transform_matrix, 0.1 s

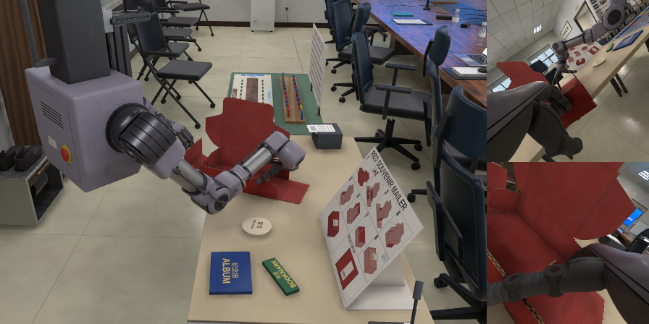R 638 -101 810, 1 15 -99, 74 67 11, 96, tips 95 -25 79, 25 100 125, 5 154 102, -20 144 97, -44 122 85. L 455 261 862, 14 -32 -94, -40 85 -35, 53, tips 15 -13 125, 24 -81 126, 5 -80 125, -14 -81 122, -35 -82 109. Base. Camera -440 -1056 1664, 60 64 -47, 73 -68 1
right matrix: -0.675 0.737 0.006 0.638 0.729 0.667 0.154 -0.101 0.109 0.108 -0.988 0.810; gripper: 0.096; thumb: 0.095 -0.025 0.079; index: 0.025 0.100 0.125; middle: 0.005 0.154 0.102; ring: -0.020 0.144 0.097; little: -0.044 0.122 0.085
left matrix: -0.905 -0.400 0.142 0.455 -0.424 0.849 -0.316 0.261 0.006 -0.346 -0.938 0.862; gripper: 0.053; thumb: 0.015 -0.013 0.125; index: 0.024 -0.081 0.126; middle: 0.005 -0.080 0.125; ring: -0.014 -0.081 0.122; little: -0.035 -0.082 0.109
base: 0.000 0.000 0.000

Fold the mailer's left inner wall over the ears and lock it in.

right matrix: -0.675 0.738 0.011 0.637 0.731 0.666 0.150 -0.100 0.103 0.109 -0.989 0.807; thumb: 0.094 -0.025 0.082; index: 0.026 0.100 0.125; middle: 0.005 0.151 0.104; little: -0.045 0.122 0.085
left matrix: -0.906 -0.391 0.164 0.465 -0.424 0.823 -0.377 0.237 0.012 -0.411 -0.911 0.875; thumb: 0.015 -0.012 0.125; middle: 0.005 -0.081 0.125
